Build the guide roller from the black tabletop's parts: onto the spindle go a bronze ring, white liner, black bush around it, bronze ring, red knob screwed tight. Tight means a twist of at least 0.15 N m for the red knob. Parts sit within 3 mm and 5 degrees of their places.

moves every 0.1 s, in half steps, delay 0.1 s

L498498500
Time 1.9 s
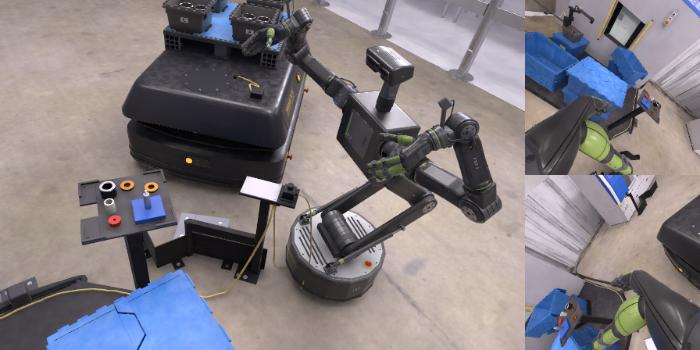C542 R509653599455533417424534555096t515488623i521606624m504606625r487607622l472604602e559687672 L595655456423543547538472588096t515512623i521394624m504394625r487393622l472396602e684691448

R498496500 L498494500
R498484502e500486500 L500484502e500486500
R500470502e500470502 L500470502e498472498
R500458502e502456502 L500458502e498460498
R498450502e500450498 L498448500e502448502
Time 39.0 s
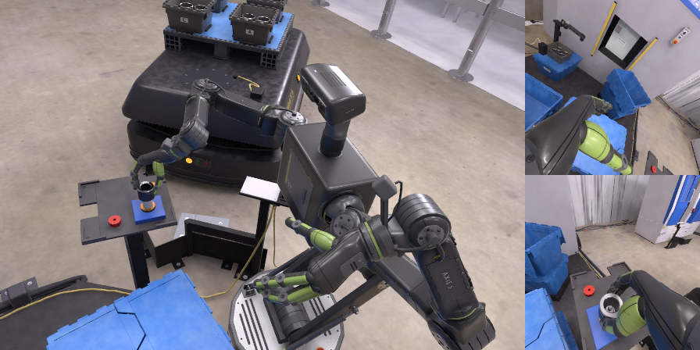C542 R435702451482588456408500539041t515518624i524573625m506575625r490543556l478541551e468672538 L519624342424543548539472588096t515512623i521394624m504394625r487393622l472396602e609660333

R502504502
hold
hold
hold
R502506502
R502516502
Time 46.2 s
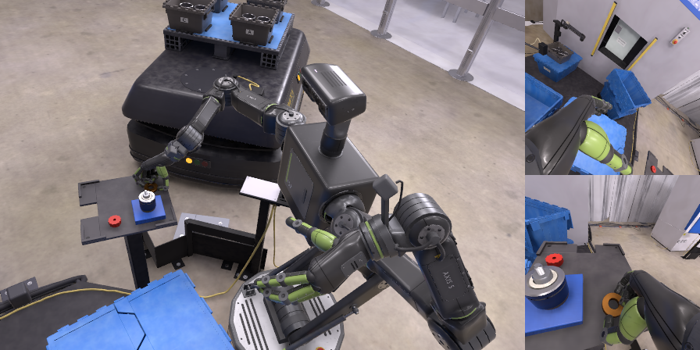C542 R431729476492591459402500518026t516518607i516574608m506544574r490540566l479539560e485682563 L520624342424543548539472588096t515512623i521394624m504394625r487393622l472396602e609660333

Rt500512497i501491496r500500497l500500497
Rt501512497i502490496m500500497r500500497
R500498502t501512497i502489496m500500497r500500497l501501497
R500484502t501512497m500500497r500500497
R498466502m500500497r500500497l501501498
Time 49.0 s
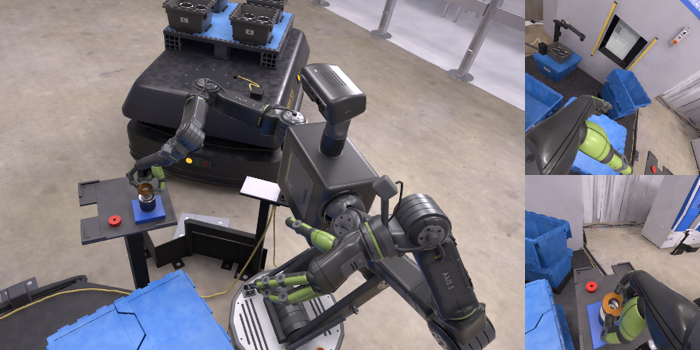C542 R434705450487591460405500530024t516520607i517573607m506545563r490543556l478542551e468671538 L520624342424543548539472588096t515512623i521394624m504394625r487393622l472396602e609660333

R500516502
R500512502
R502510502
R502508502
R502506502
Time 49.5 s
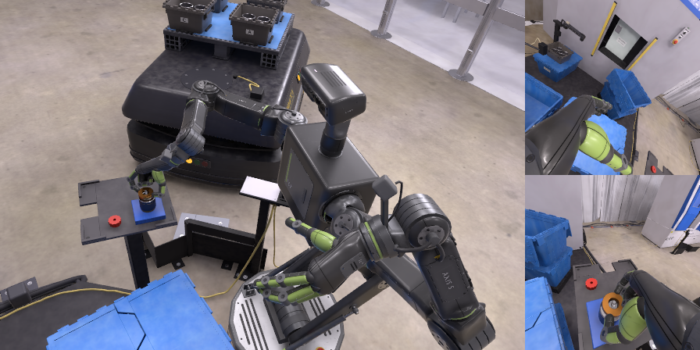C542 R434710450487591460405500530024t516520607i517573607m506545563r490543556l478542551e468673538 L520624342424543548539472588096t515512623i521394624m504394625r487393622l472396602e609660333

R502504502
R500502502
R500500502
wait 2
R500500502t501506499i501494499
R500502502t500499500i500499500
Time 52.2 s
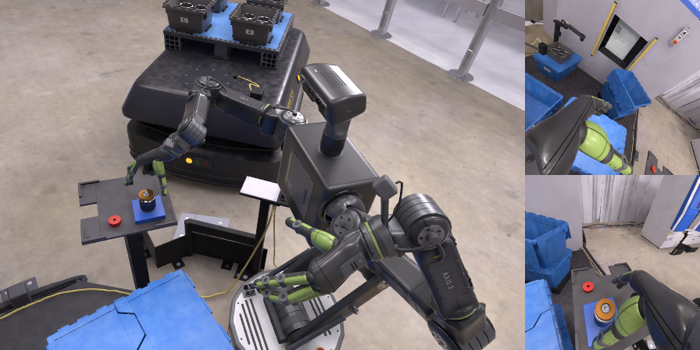C542 R435703453487591460405500530096t515488623i524606624m506605626r490540566l479539559e470671540 L520624342424543548539472588096t515512623i521394624m504394625r487393622l472396602e609660333

R492498497504496499500t500505501i500495501m500494499
R482496489509490498500t500511501i500488501m500488499
R471494480514484499500t500515501i500487501m500488500
R462494473520480500500t500513500i500489500m500487500
R457494470525476498500t500512500i500489500m500487500
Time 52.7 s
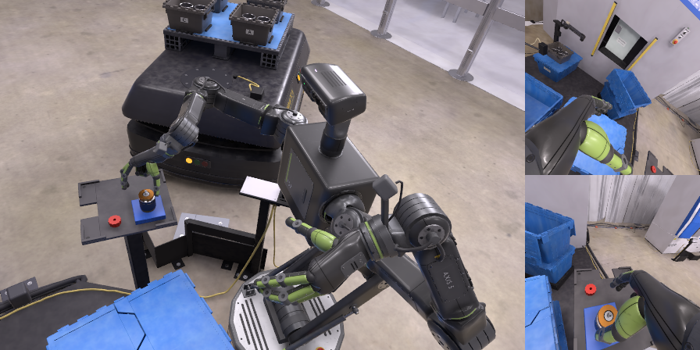C542 R431702450492594467402499521077t515502625i524593626m506594625r490540566l479539559e468669537 L520624342424543548539472588096t515512623i521394624m504394625r487393622l472396602e609660333

R459494468525474498500t500513500i500489500m500488500
R462496473525474498500t500506500i500490500m500494500
R467498478525474498500t500504500i500495500m500495500
R473502481525476498500t500503500i500497500m500496500
R475508481522478500500t500504500i500498500r500500499
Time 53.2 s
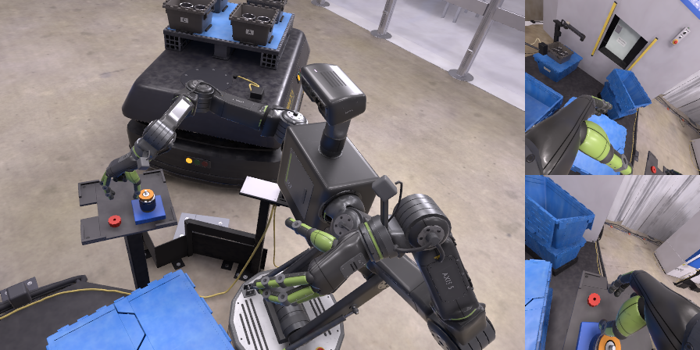C542 R420702443500599489400499497050t515514624i524579626m506579625r490540566l479539559e465665524 L519624342424543548539472588096t515512623i521394624m504394625r487393622l472396602e609660333

R473518481516484501500t500502500i500499500r500501500
R473530481508490501500t500506499i500496499m500496499r500500499l500500499
R476544485502496500500t500499500i500500499m500500501r500500501l501500500
R483552491i500501500m500501500
R492550497t500497500l500500501
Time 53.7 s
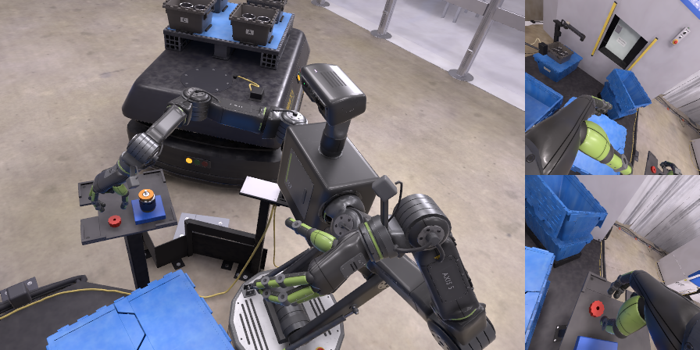C542 R413710438501600500401501486043t515518624i524576625m506576625r490540566l479539559e463667514 L519624342424543548539472588096t515512623i521394624m504394625r487393622l472396602e609660333

R500540500t500499500m500501500
R502522502
hold
hold
hold
hold
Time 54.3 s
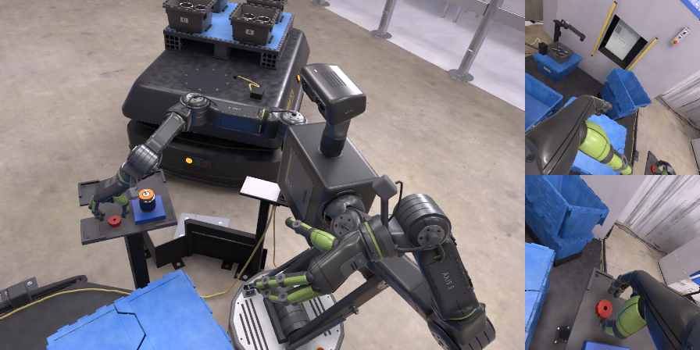C542 R413718437500600500401500486046t515516624i524577625m506578625r490540567l478539560e463671513 L519624342424543548539472588096t515512623i521394624m504394625r487393622l472396602e609660333

hold
hold
R502496502
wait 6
R502508502
R504516503
R504520503
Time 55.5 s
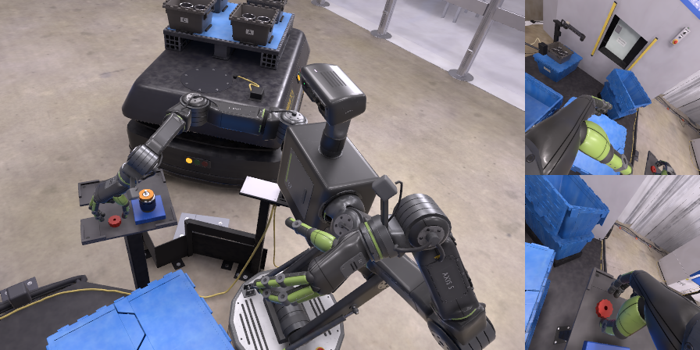C542 R413719437500600500401500486046t515516624i524577625m506578625r490540567l478539560e462672513 L520624342424543548539472588096t515512623i521394624m504394625r487393622l472396602e609660333

R502518502t500501500
R502516502t500505500i500498500m500497500r500500499l500500499
R502510502i500495500m500495500
R502504502t500505500i500495500m500495500
R502502502t500504500i500495500m500495500l501500500
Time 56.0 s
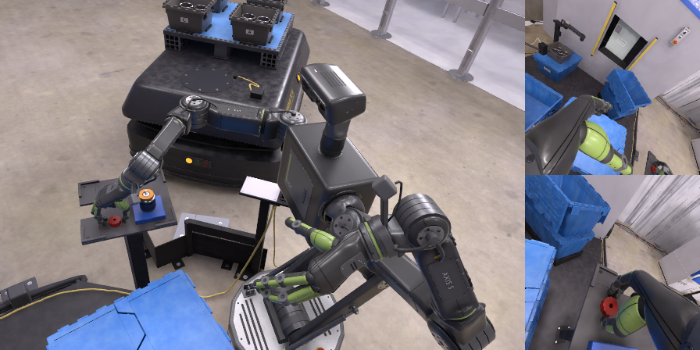C542 R413723437500600500401500486039t515520624i524574625m506574625r490540566l478539559e462674514 L519624342424543548539472588096t515512623i521394624m504394625r487393622l472396602e609660333

Rt500504500i500495500m500495500
Rt500504500i500495500m500495500
Rt500499500i500495500m500499500
Rt500501500i500499500m500499500
Rt500507499i500498500m500497499
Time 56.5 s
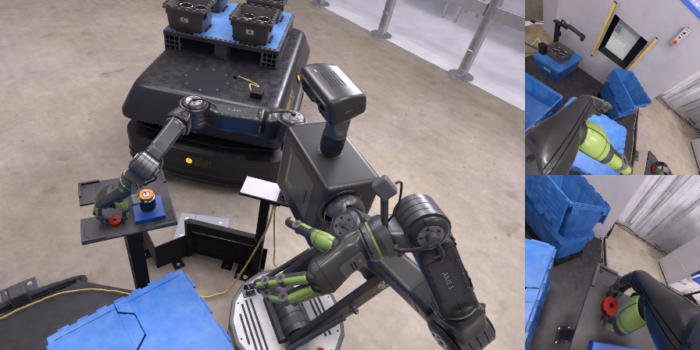C542 R413723437500600500401500486032t515522625i524568626m506570626r490540566l479539559e462674514 L519624342424543548539472588096t515512623i521394624m504394625r487393622l472396602e609660333

Rt501513497i499497499m500494498r500500497l500500498
R502496502t501510498m500495498
R502484502t501510498i499495499m500494498r500500497l501500497
R502466502r500500497
R500448502t500509498r500500497l501501498
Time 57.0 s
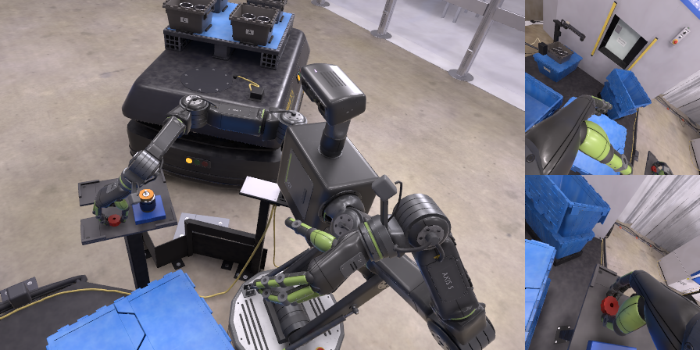C542 R413721437500600500401500486029t516524624i524568626m506569625r490540562l479539556e462674514 L519624342424543548539472588096t515512623i521394624m504394625r487393622l472396602e609660333

R503436505r500500497l500500498
R512428510500496500500
R525428519500492500500m500495498r500501497l500500498
R533446522500482500500
R534464525500472500500
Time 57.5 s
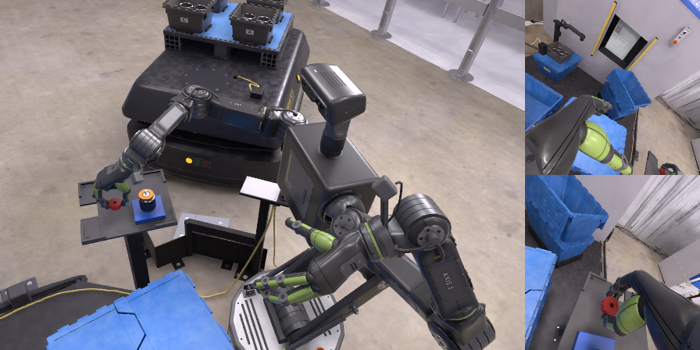C542 R416704439500600500402500482029t515524624i524568626m506569625r491540558l479540553e463666516 L519624342424543548539472588096t515512623i521394624m504394625r487393622l472396602e609660333

R539476530500466500500t501511498r499501499l500501499
R547474533500466500500
R551474534500466500500
R549474533500466500500i499495498m500494498r500501499l500501499
R540478528500470498500t501512497i499494498
